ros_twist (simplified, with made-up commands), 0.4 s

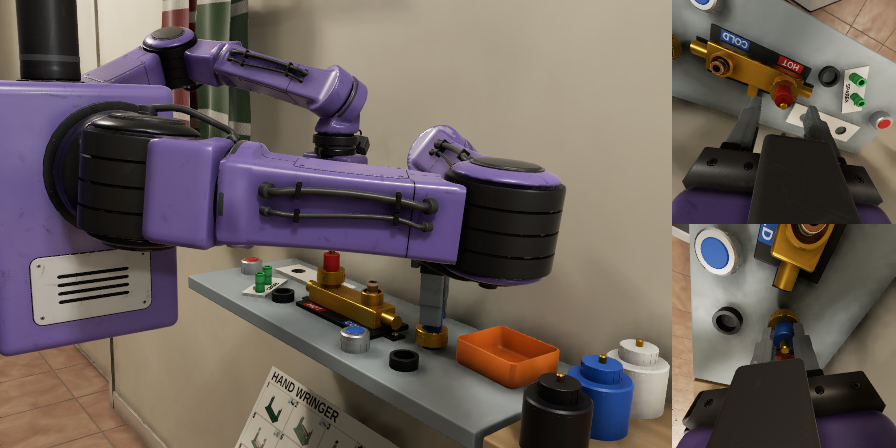R 491 -157 50, 0 0 -100, 82 58 0, 24. L 457 45 126, 0 1 -100, -28 96 1, 55. Base. Camera -95 -771 347, 55 81 -21, 83 -56 3

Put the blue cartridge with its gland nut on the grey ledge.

right_twist: {linear: {x: 0.000, y: 0.000, z: 0.005}, angular: {x: 0.00, y: 0.00, z: 0.00}}
right_gripper: {position: 0.042}
left_twist: {linear: {x: 0.000, y: -0.001, z: -0.103}, angular: {x: 0.00, y: 0.00, z: 0.00}}
left_gripper: {position: 0.055}
cmd_vel: {linear: {x: 0.000, y: 0.000}, angular: {z: 0.000}}
